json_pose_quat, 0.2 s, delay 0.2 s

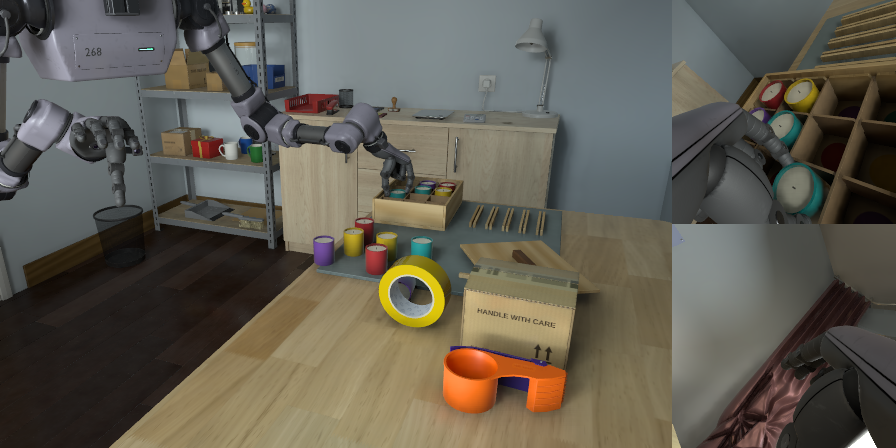R 475 -245 296, 80 -29 -53, 53 -7 84, 96, tips 15 -12 123, 26 105 124, 5 106 125, -16 106 122, -40 102 103. L 433 546 73, 1 -1 -100, -33 -95 0, 28, tips 15 -17 125, 23 -75 126, 5 -45 63, -12 -42 56, -28 -40 51. Base. Camera 1226 -632 496, -61 71 -35, 76 65 -2
{"right": {"position": [0.475, -0.245, 0.296], "rotation": [0.412, 0.687, 0.541, 0.256], "gripper": 0.096, "thumb": [0.015, -0.012, 0.123], "index": [0.026, 0.105, 0.124], "middle": [0.005, 0.106, 0.125], "ring": [-0.016, 0.106, 0.122], "little": [-0.040, 0.102, 0.103]}, "left": {"position": [0.433, 0.546, 0.073], "rotation": [0.004, 0.986, -0.165, 0.007], "gripper": 0.028, "thumb": [0.015, -0.017, 0.125], "index": [0.023, -0.075, 0.126], "middle": [0.005, -0.045, 0.063], "ring": [-0.012, -0.042, 0.056], "little": [-0.028, -0.040, 0.051]}, "base": [0.000, 0.000, 0.000]}

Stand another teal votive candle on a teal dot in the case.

{"left": {"position": [0.432, 0.546, 0.076], "gripper": 0.033, "thumb": [0.015, -0.013, 0.125], "index": [0.023, -0.077, 0.126], "ring": [-0.012, -0.043, 0.056], "little": [-0.027, -0.040, 0.051]}}
